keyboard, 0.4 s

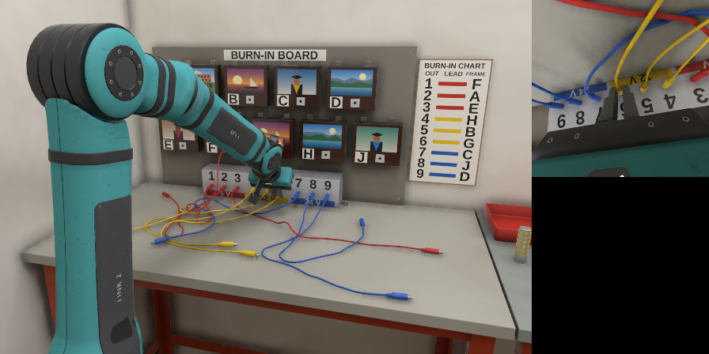R 30 433 1207, 21 70 68, -96 0 29, 11. Camera 1277, 0 30 95, 100 1 0

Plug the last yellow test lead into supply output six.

> d3 w11 x10
